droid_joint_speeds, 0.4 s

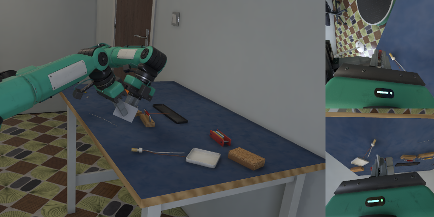R joints 104 -16 -79 73 -93 70 -156, 498 349 148, 21 51 -84, -93 38 -1, 2. L joints -45 109 58 100 134 -96 9, 482 390 127, -18 -44 -88, 31 82 -48, 11. Torso joints 393. Camera 1106 -526 511, -44 84 -31, 87 49 9

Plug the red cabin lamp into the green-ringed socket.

[0.00, 0.00, 0.00, 0.00, 0.00, 0.00, 0.00, 1.00, -0.02, 0.04, -0.01, -0.04, 0.01, 0.02, -0.02, 1.00, 0.000]
